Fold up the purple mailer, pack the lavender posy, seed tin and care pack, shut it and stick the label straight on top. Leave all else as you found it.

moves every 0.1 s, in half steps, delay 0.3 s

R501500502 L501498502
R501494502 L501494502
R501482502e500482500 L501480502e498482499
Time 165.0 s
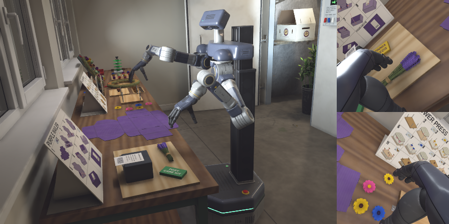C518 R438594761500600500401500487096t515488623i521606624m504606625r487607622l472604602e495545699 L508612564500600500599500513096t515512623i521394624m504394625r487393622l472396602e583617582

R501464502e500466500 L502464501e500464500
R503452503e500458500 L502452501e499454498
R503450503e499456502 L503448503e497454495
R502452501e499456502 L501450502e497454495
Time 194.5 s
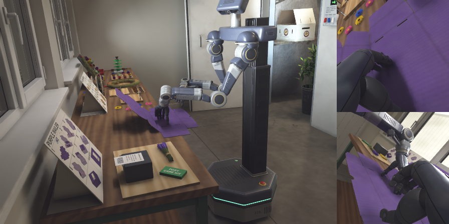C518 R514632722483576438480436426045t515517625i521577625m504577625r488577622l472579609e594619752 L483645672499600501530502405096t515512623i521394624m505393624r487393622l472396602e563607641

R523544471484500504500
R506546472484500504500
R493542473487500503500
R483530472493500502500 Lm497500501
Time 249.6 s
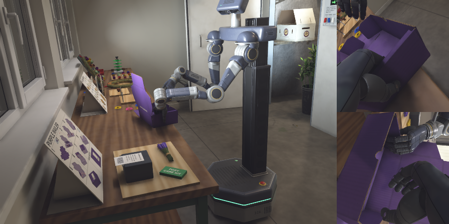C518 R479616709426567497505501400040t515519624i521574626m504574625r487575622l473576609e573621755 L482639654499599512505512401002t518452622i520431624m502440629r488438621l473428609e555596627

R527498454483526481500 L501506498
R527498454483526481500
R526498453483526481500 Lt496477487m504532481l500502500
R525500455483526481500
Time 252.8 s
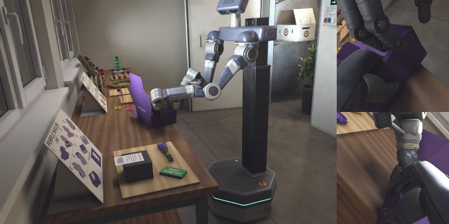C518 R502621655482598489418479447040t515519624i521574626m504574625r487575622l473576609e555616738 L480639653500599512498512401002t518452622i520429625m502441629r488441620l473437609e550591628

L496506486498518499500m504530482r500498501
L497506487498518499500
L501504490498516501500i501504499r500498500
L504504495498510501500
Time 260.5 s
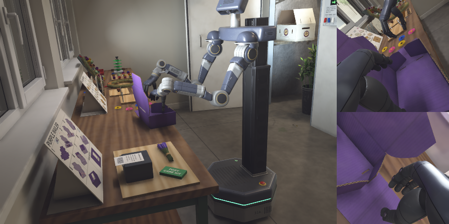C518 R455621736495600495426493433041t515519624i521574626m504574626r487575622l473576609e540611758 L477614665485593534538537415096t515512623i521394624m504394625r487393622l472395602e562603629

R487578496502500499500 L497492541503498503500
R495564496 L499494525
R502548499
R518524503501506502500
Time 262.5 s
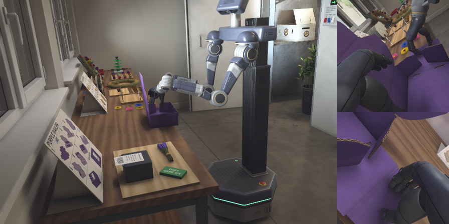C518 R469644742496600499413496450042t516518625i521574626m504574626r487575622l473576609e564620755 L475613676483592537538540417096t515512623i521394624m504394625r487393622l472395602e562604633

Rt501493500
Rt500495500i500499500
Rt499510499i500495499m500498499
Rt500521497i500491498m500495499
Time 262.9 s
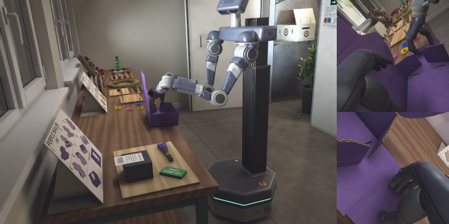C518 R469644742497600499413497450047t516512625i521574626m504574625r487575622l473576609e563620755 L475613676483592537538540417096t515512623i521394624m504394625r487393622l472395602e562604633

Rt501529494i500488497m500493498
Rt501525496i500492499m500496499
R501514498498500501500t499499501i500508502m500505501
Rt499486503
Rt498482504i500513502m500507502
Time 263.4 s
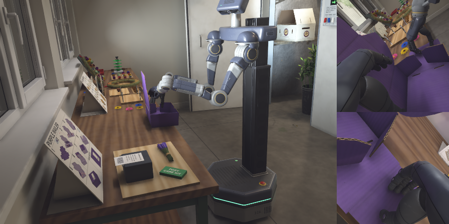C518 R470644743497600499413497450033t516520624i521566624m504570624r487575622l473576609e564620755 L475612676483592537538540417096t515512623i521394624m504394625r487393622l472395602e562604633

Rt499481503i501510501
Rt499480503m500501500
Rt499480502i501500500m500499500
R508514502t499480502i500497500
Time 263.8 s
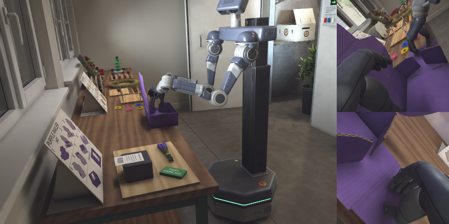C518 R469644742496600498413496450031t515529623i521574625m504575626r487575622l473576609e564620755 L475613676483592537538540417096t515512623i521394624m504394625r487393622l472395602e562604633

Rt499481502m500499500
Rt499482501
hold
hold
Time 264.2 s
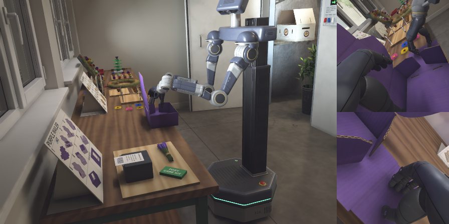C518 R469644742496600498413496450039t515522624i522576626m504575626r487575622l473576609e564620755 L475613676483592537538540417096t515512623i521394624m504394625r487393622l472395602e562604633

Rt500489500
Rt500492500
Rt500494500
Rt500497500
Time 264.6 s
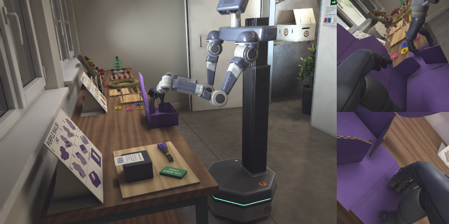C518 R469644742497600499413496450047t514513625i521575626m504575626r487575622l473576609e563620755 L475613676483592537538540417096t515512623i521394624m504394625r487393622l472395602e562604633

Rt501500500
Rt501502500
Rt501504500
Rt501505500m500500499
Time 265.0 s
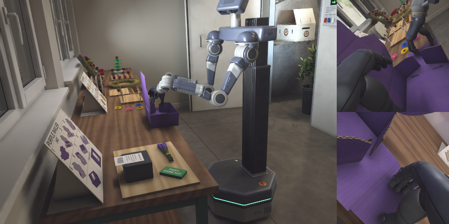C518 R469644742497600499413497450050t514510625i521575626m504575626r487575622l473576609e563620755 L475613676483592537538540417096t515512623i521394624m504394625r487393622l472395602e562604633

Rt501506500
Rt501508500
Rt501509500i499499499
R504512499t501510500m500500501 L500502508500502500500
R504494499t501511500 L499508539500508500500
R506474502496500501500t501512499 L500514575500512500500
R520468518485502496500t501506500 L501514592500514500500
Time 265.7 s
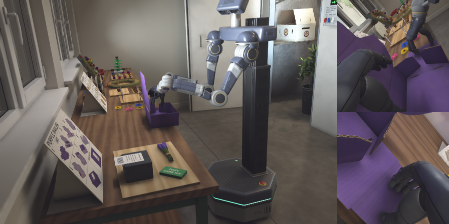C518 R469644743497600499413497450048t515512625i521575625m504574625r487575622l473576609e563620755 L475612676483592537538540417096t515512623i521394624m504394625r487393622l472395602e562604633

R540474536472502488500t500499500i501500501 L505512593500516500500
R550480543467502485500t499496500 L506512591500516500500
R550482545467502485500 L505518587501514502500
R546486542467502485500 L502536569501512502500
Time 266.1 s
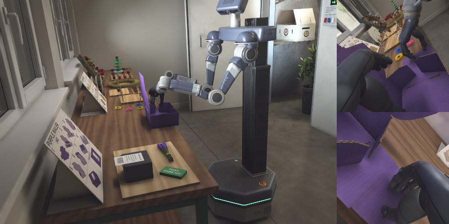C518 R472640745501600491413496451036t516523624i520574625m504575626r487575622l473576609e563620756 L475616692487592538530540414096t515512623i521394624m504394625r487393622l472395602e558602639

R546486542466502482500t500499500 L501554548500508500500
R546486542466502482500 L504570524
R547488540467504483500 L505576504
R546494536467504483500 L504560495
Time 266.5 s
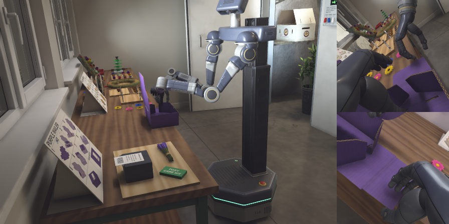C518 R483636754512593466411494454040t515520624i521574626m504575626r487575622l473576609e563620757 L475622709491592539521540411096t515512623i521394624m504394625r487393622l472395602e554601646

R541506530467504483500 L502540494
R535524522467506485500 L502532499
R528542512469508485500 L502530499
R518570495471512484500 L503522497
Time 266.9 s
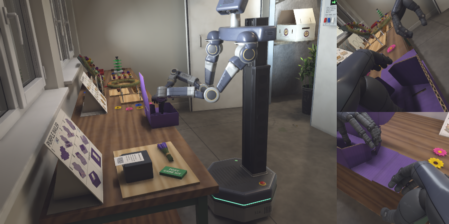C518 R492634761521581445410494457040t515519624i521574626m504575626r487575622l473576609e562620759 L476635711492592539520540411096t515512623i521394624m504394625r487393622l472395602e556602647

R508594479473514484500 L505522497
R499602466475516485500
R495594457477516487500
R489562441484514491500
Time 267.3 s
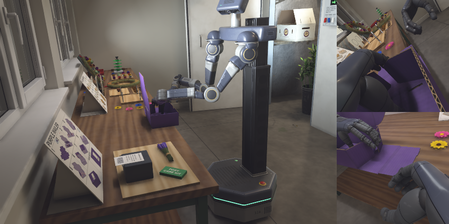C518 R499642763525562426406496465040t515519624i521574626m504575626r487575622l473576609e564620759 L475639711491592539521540411096t516512623i521394624m504394625r487393622l472395602e556602648

R482528424489514495500
R478510415492512498500 Lt498501499i501501500
R481504420492510498500
R489500451496508499500 Lt497501499
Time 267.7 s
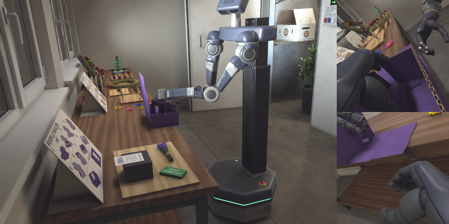C518 R497661753521546414403499476040t515519624i521574626m504575626r487575622l473576609e567620756 L475639711491592537521538410096t516512623i521394624m504394625r487393622l472395602e555602648

R496498484 Li500499500
hold
R500500500
hold
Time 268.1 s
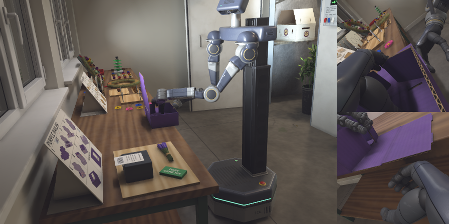C518 R493662737515541410401500483040t515519624i521574626m504574626r487575622l473576609e574621753 L475639711491592537521538410096t516511623i522395624m504394625r487393622l472395602e555602648

Lt497499499
Lt497498500i499501500
Lt497497500
L504520499506502502500t496496501
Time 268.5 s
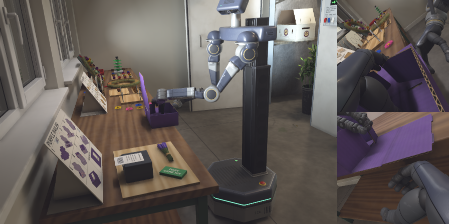C518 R493662737515541410401500484040t515519624i521574626m504574626r487575622l473576609e574621753 L475639711491592537521538410096t516512623i522394624m504394625r487393622l472395602e555602648

Lt497496501
hold
hold
hold
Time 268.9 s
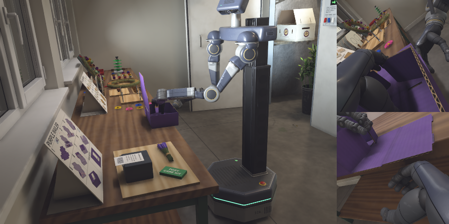C518 R493662737515541410401500484040t515519624i521574626m504574626r487575622l473576609e574621753 L475639711491592537521538410096t516511622i521395624m504394625r487393622l472395602e555602648

hold
hold
Lt496497500
hold
hold
Lt495497500
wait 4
Ll500501500
hold
Lt494497500
Ll500501501
hold
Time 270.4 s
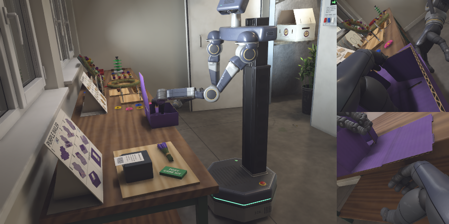C518 R493662737515541410401500484040t515519624i521574626m504574626r487575622l473576609e574621753 L475639710492593537521538410096t516510622i521395624m504394625r487393622l472396602e555602648

Lt494497501i501506502m500514501r500507501l498505503
Li501516504m500516501r499516503l497514506
Li503516504m499513502r497516503l496513506
Li504517503m499516499r497516501
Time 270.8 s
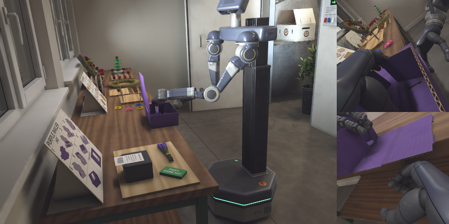C518 R493662737515541410401500484040t515519624i521574626m504574626r487575622l473576609e574621753 L475639710492593537521538410096t516510622i521395624m504394625r487393622l472396603e555602648

Li505517501m500516498r498516500
Li504517500m501515497r500516499
Li501517499m501514496r501516498
Li497516498m501513497r502515497
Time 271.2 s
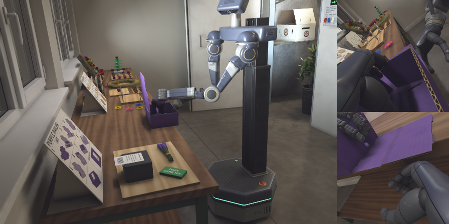C518 R493662737515541410401500484040t515519624i521574626m504574626r487575622l473576609e574621753 L475639711491592537520539410082t515511623i524414629m503416626r484413625l468408608e555602648

Li494515497m500512497r502515496
Li495515496m500511498r502514495l500502500
Li496515495m500510497r502514494
Li498515494m501510497r502513493
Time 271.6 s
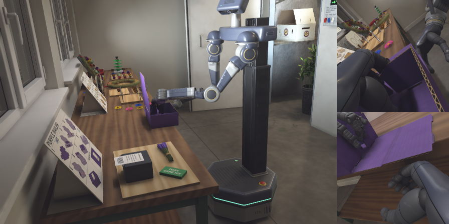C518 R493662737515541410401500484040t515519624i521574626m504574626r487575622l473576609e574621753 L475639711491592537521538410061t515511623i525435627m504434622r486433622l468410609e555602648

Li499514493m501510496r502513493
Li500513493m501510496r502512492
Li500509494m500508496r502511491
Li500502497m500505498r501511491
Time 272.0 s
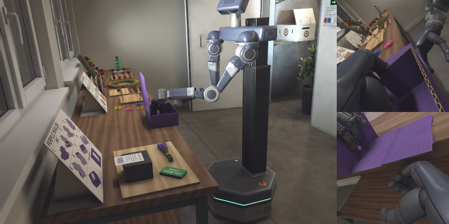C518 R493662737515541410401500484040t515519624i521574626m504574626r487575622l473576609e574621753 L475639711492592537521538410043t515510623i520456620m505449618r488452614l468412609e555602648

R500492500 Li500494501r501508494
R499466498499498502500 Lr500503500
R497442495499496502500 Li501493501r500495506
R495434495501496504500 Li501494501r499489509
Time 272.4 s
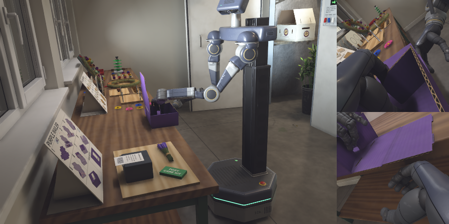C518 R493661737515541410401500484040t515519624i521574626m504574626r487575622l473576609e575621753 L475639711492593537521538410036t516510623i520461616m505457614r490465604l468412609e555602648

R494434492506496508500 Li501497499r499488509
R493432488514496516500i499501500m500502500 Li500503499r500489506
R493436481521494522500 Li500505499r499499500
R495444474523492523500i500501499 Li499505499r500504497
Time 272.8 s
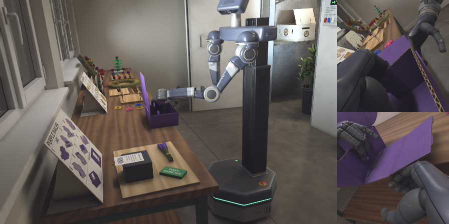C518 R493650736516542411402498482039t515519624i521574626m504572625r487575622l473576609e576621752 L475639711492593537521538410040t515510623i520453617m505457614r490459611l468412609e555602648

R495452465523492521500 Li499507498r500507495
R495460457523492521500 Li499507498r502509493
R497474466516494517500 Li499507498r502510492
R501504502498500499500i501504501 Lr501508493
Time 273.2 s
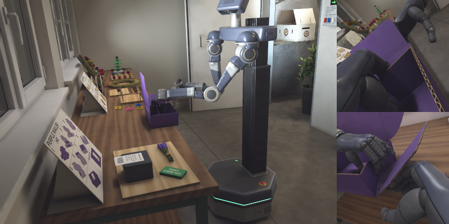C518 R491638732512558419404486476040t515519624i520573625m504575626r487575622l473576609e580621752 L475639711492593537521538410038t515510623i520457616m505457614r489455613l468412609e555602648

R506536537481504484500 L506508510i500499499r500502498
R504566551477506479500i502504501 L499470525504498499500i501493502r499495504
R503570542481506480500 L495430534504496499500i501493502r499489508e490492497
R504540524i501500501 L497406512500494500500t500499500i500495502r499488509
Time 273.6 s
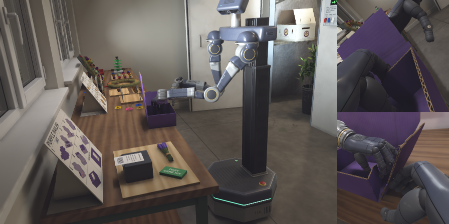C518 R491636729510563423405483473040t515519624i520574625m504575626r487575622l473576609e581621752 L475639710491592537521539410034t511509623i519464615m505457614r490465604l468412609e555602648

R504510507499502498500i499499500 L506418477494490498500i500499500r500496503
Ri499498500 L513458439490482493500i500501500r500502499
L516494413484474489500
L514506404480472490500
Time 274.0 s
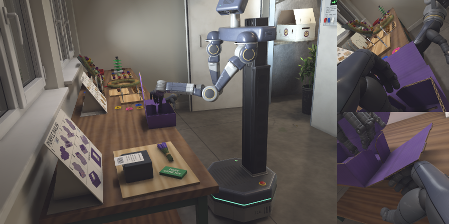C518 R491646736514553416403491478041t515519624i522576626m504575626r488574622l473576609e578622752 L474625714490593536525538411035t510507623i520457616m505457614r489454613l468412609e554601647

Rr500501500 L514506404478474490500r500501499
L514506404478474488500
L514510406478472488500
L515524411480474490500
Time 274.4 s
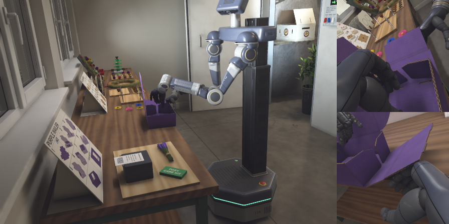C518 R492646736514553416403491478041t515519624i521574626m504575626r488575622l473576609e578622752 L477623692492598520546521414034t510507623i520458616m505457614r489458611l468412609e560605638

L512546427484480491500
L507574460489490495500
L503588488
L502570499
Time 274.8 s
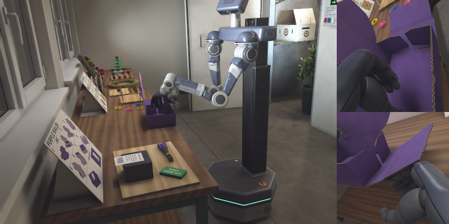C518 R492646736514553416403491478041t515519624i521574626m504575626r488575622l473576609e578622752 L480627674496600506562507422034t510507623i520458616m505457614r489458611l468412609e564606634

L502544501
L502534501
L502530501
hold
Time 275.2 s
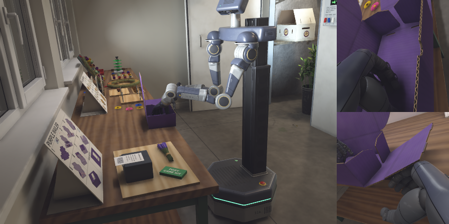C518 R492646736514553416403491478041t515519624i521574626m504575626r488575622l473576609e578622752 L480643671498600503564503423034t510507623i520458616m505457614r489458611l468412609e569610635

L505528497
hold
Rr500499500 L505526495506500502500
R502492494503498503500
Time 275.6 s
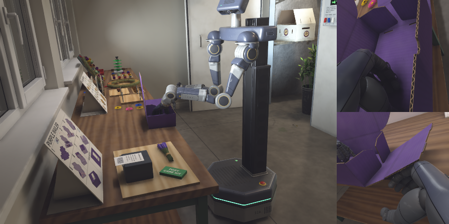C518 R492646737514553416403491478041t515519624i521574626m504575626r488575622l473576609e578621752 L480645671498600500564501423037t510510623i520458616m505457614r489458610l468412609e569610635

R501472482511498513500 L507524496
R499456473516496523500
R496456476517490528500
R492464485517484528500
